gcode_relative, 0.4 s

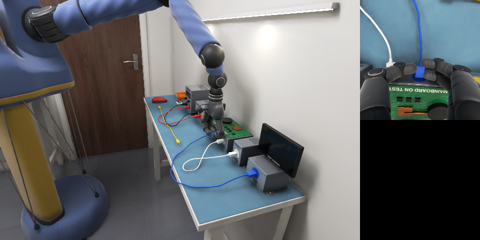R 295 -982 41, 3 2 -100, 62 78 3, 10, tips 0 -18 158, 15 11 159, -15 18 160. Base. Camera -472 -1287 491, 77 48 -42, 53 -85 0

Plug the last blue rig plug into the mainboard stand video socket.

G91 G1 X-0.1 Y0.3 Z0.4 A0.0 B0.0 C0.0 S26.5
M100 (thumb) 0.0 -29.3 14.8
M100 (index) 0.0 32.1 11.4
M100 (middle) 0.0 27.3 11.5
